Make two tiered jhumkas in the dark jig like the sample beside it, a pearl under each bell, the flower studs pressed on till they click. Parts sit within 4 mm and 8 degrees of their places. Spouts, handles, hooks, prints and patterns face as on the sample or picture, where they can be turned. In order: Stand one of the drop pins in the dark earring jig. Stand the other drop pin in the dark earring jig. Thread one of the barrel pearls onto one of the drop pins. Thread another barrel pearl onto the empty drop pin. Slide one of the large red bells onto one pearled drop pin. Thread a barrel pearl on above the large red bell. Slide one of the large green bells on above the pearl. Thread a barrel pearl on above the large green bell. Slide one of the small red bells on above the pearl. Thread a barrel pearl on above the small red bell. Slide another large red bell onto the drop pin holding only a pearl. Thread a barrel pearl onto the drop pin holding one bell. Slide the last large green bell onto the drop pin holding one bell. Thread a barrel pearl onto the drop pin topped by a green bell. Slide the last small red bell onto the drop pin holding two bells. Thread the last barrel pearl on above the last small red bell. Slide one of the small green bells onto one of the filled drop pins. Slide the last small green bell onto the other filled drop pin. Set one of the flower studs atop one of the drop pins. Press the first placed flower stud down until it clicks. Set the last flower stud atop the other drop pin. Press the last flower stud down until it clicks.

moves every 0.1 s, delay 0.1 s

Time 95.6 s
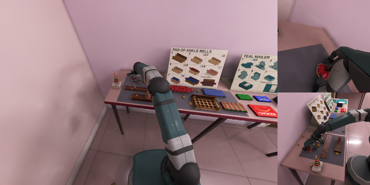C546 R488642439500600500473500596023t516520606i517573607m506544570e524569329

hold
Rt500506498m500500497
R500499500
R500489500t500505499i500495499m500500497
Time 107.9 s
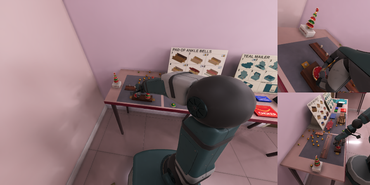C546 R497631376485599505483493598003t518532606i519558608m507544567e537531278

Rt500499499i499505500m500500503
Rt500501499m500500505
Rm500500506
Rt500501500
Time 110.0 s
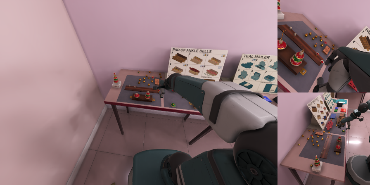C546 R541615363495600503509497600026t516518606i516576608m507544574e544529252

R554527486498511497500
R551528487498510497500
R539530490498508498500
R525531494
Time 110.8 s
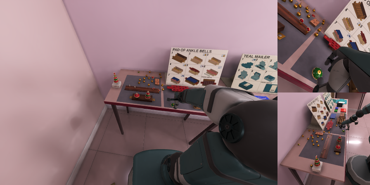C546 R568636356500600500528501596026t516518606i516576608m507544574e544529261

hold
R500500500
R500501501
R498507502500499500500
R497514503
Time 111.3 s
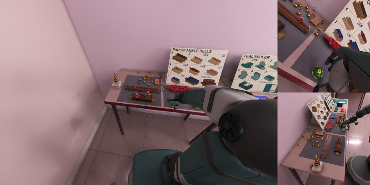C546 R568636356500600500528500596026t516518606i516576608m507544574e545529262

R498515503
R499511501
hold
hold
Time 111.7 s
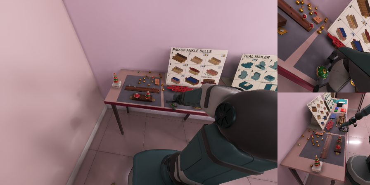C546 R567641357500600500527501596026t516518606i516576608m507544574e546529266

R500501500t501505500i500495500
hold
hold
Ri500495500
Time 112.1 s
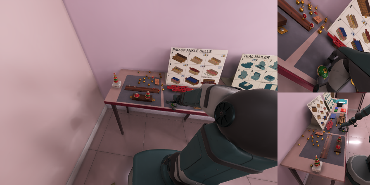C546 R567642357500600500527500596020t517522606i517572607m507544574e546529267

Ri501495500
Rt500498500i500500501
Rt499499499i500499499
Rt499502499i500497499m500500497
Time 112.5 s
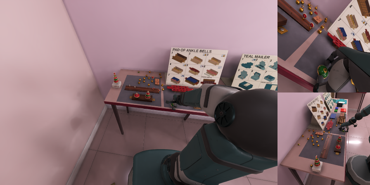C546 R567642357500600500527500596020t517522607i517569608m507544574e546529267

Rt500504499i501495499
Ri501494499m500500497
Rt500505499m500500497
Rt500506498i501493498m500500497
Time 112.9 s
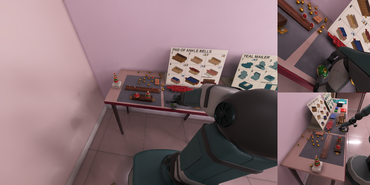C546 R567642357500600500527500596019t517522607i517569608m507544571e546529267

Rm500500497
Rm500500497
hold
R500499500t500505498m500500497
R500487500i501494498m500500497
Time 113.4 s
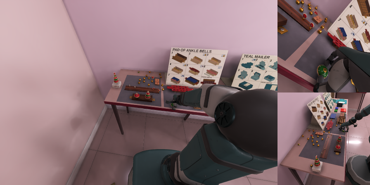C546 R567642357500600500527500596019t517523607i517569608m507544567e546529267

R498472501500499500500t500504499
R488461503501496500500m500501498
R476458507500493500500
R463463510500489500500t500503498i501495498
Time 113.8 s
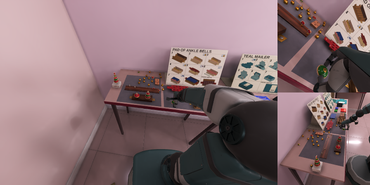C546 R564630358500600500524500597019t517523607i517569608m507544563e543529256

R454470512500487500500
R448474514500486500500
R446475515500485501500
R444480514500485501500
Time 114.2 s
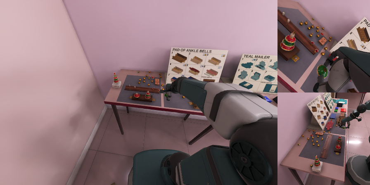C546 R546617363500600500505500600019t517523607i517569608m507545563e544529253

R442485514500486501500m500500501
R440492515500486501500
R438497516500486501500
R438500515500486501500
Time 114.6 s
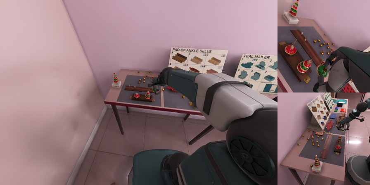C546 R526611368500600500487500599019t517523607i517569608m507545564e544529258

R441501514500487501500
R448503512500490501500
R458507509500492501500
R475509505
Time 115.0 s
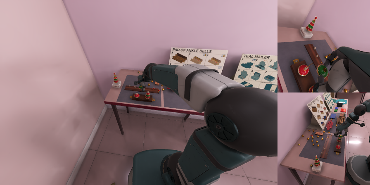C546 R501611375501600499468501595019t517523607i517569608m507545564e540529271

R489508502
R496505499
hold
hold
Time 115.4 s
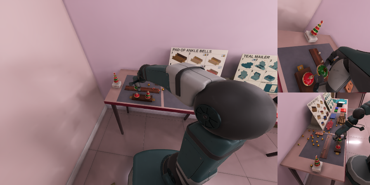C546 R497614376500600500466500594019t517523607i517569608m507545564e539530273

R500500500
R500501500
R501506500
R502512500
R502513500
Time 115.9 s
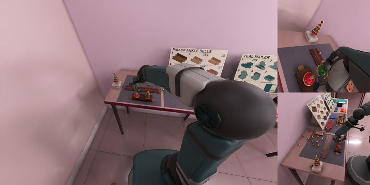C546 R497615376500600500466500594019t517523607i517569608m507545564e539530273

R501511500
R501512500
R501514500
R500520500
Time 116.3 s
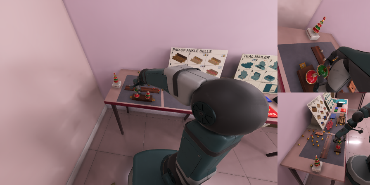C546 R497621376500600500466500594019t517523607i517569608m507545564e538530276

R500524500
R500520500
R500511500t499502499i500496498
R500505499t500501500i500499500
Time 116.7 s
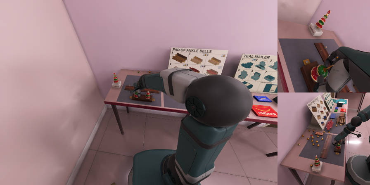C546 R497629376500600500466500594019t517523607i517569608m507545564e537531279

R500502500t500499500i500501500
Rt500496500i500503500
Rt499494500i500506500
Rt499496500i499506500m500499505
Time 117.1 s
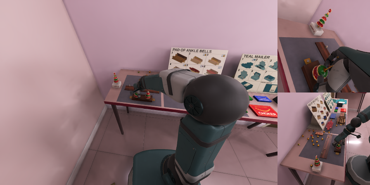C546 R497630376500600500466500594021t517522607i517570608m507545564e536531280

Rm500500506
Rm500500506
Rm500500505
Rm500499504
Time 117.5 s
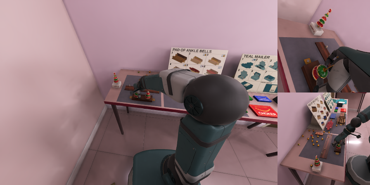C546 R497630376500600500466500594027t516518607i516576608m507545570e536531280

hold
Rm499500502
hold
R501498500
R501487500
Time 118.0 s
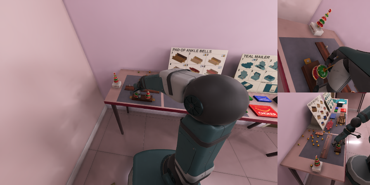C546 R497630376500600500466500594027t516518607i516576608m506544574e537531279

R500474500
R500461502
R499456507501500500500t501506500i501494500
R497468524502501501500t501512500i501488500
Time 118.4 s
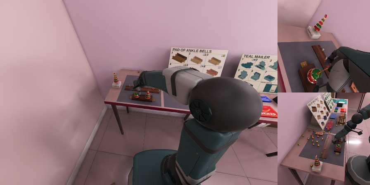C546 R497618377500600500466500594027t516518607i516576608m506544574e539530274

R494487541502502501500i501488500
R493507548502502501500i501494499
R494521545503502501500t500498500i500499499
R496532538504501501500t500496499i501496498m500500498
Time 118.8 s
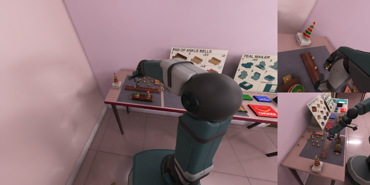C546 R495614393499600503468497595010t517529607i518565608m506544574e534534288

R497540532503501501500t500499499i500498500m501500500
R498538522t500503499m500500501
R499532512
R500521505502500500500t500501500i500499500
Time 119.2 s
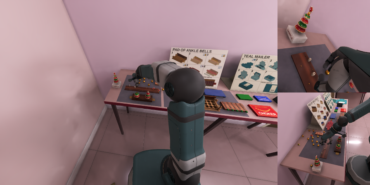C546 R493628404498600505470494595011t517528606i518563608m506544573e531539299

R500512501t500502499i500496498m500500497
R500505499t501500500i500499500m501500500
Rt500502499i500498499m500500498
R500500500t500500501i499502501m500500502
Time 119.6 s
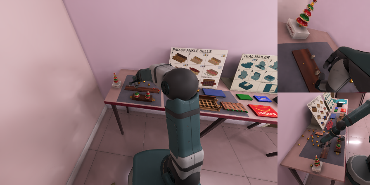C546 R493634405498600507469493595008t518530606i518562607m506543573e530541302

Ri500502501
R500501500t500500501
R498507500500500500500
R497514501
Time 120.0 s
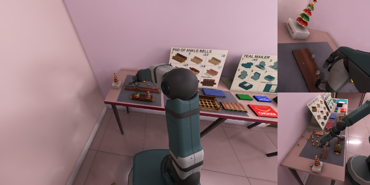C546 R493635405498600507469493595008t517531606i518563608m506544574e530542302

R497515501
R499511500
R500505500500500500500
hold
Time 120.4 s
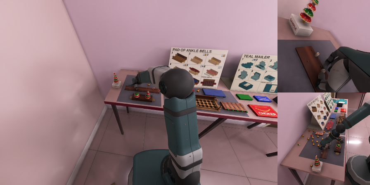C546 R492639406498600507469493595008t518531606i518563608m506544574e529543304

hold
Rt500505500i500495500
hold
Ri500495500
Ri501494500
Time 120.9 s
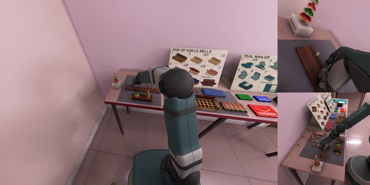C546 R492639406498600506469493595002t518535606i518559608m506544574e529543305

Ri501494500
Rt500498500i500499499
Rt500500499i500499498m500500497
hold
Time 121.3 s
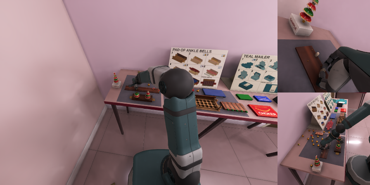C546 R492640406498600507469493595001t518534606i518557608m506544574e529543305

Rt501503499i501497499m500500497
Rm500500497
Rm500500497
Rm500500497
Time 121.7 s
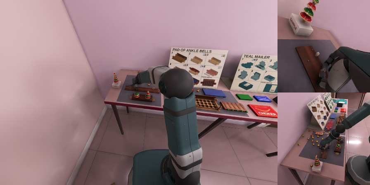C546 R492640406498600507469493595000t518535606i519556608m506544570e529543305

Rt500503499m500500497
Ri500497499
hold
R500498500
R500487500
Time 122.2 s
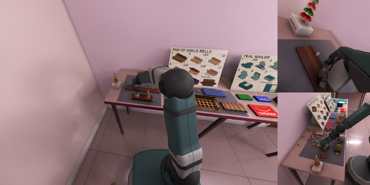C546 R492640406498600507469493595000t518535606i519556608m506544567e529543305

R500474499
R502461492
R503454483
R504454473500499500500
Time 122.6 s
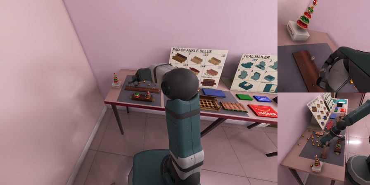C546 R493627403498600507469493595000t518535606i519556608m506544567e532538296

R506458466
R507469458499499500500
R508481454499498500500
R507494458
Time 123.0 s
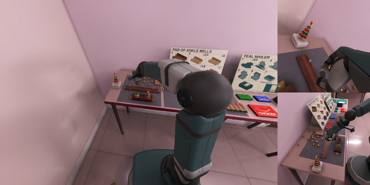C546 R495613391497600507468492594000t518535606i519556608m506544567e536532283

R505503467
R502508481499499500500
R501507493
R500504499
